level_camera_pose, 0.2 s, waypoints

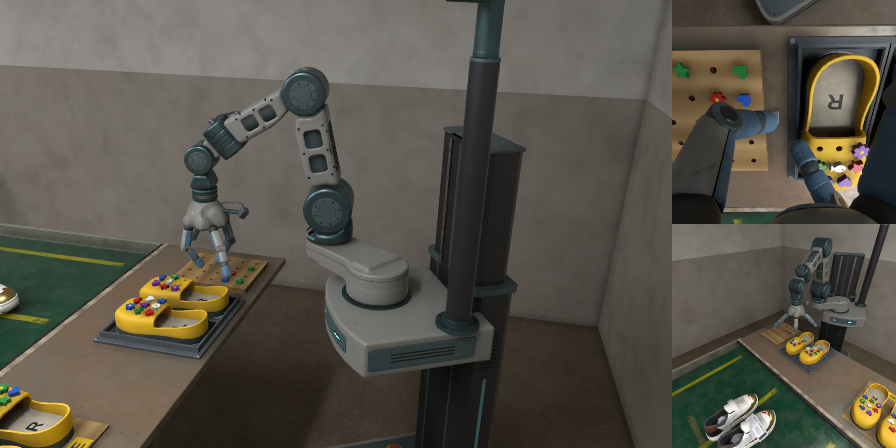R -304 635 1326, 0 100 0, -86 0 -51, 25, tips 0 -22 157, 123 0 138, 0 22 157, -124 0 138. Base. Camera 722, 1 37 93, 100 -2 0
R424659581500600500414500449025t500500500i500500500m500500500r500500500 B500500500

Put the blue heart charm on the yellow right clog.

R429664592500600500414500448025r500500499
